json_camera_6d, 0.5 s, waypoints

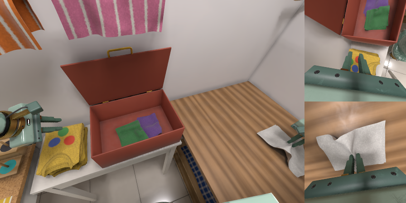R 642 189 583, 1 67 75, -33 -70 63, 8. L -337 82 453, 19 17 97, 29 93 -22, 20. Base. Head -9 49. Camera 640, 0 -66 -75
{"right": {"position": [0.642, 0.189, 0.583], "rotation": [-0.943, 0.254, -0.214, -0.332, -0.701, 0.632], "gripper": 0.008}, "left": {"position": [-0.337, 0.082, 0.453], "rotation": [0.938, -0.319, -0.133, 0.286, 0.933, -0.217], "gripper": 0.020}, "base": [0.000, 0.000, 0.000], "head": [-0.152, 0.851]}

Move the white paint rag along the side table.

{"right": {"position": [0.636, 0.154, 0.545], "rotation": [-0.943, 0.251, -0.216, -0.332, -0.699, 0.633], "gripper": 0.005}, "left": {"position": [-0.337, 0.082, 0.453], "rotation": [0.938, -0.319, -0.133, 0.286, 0.933, -0.218], "gripper": 0.020}, "base": [0.000, 0.000, 0.000], "head": [-0.151, 0.851]}
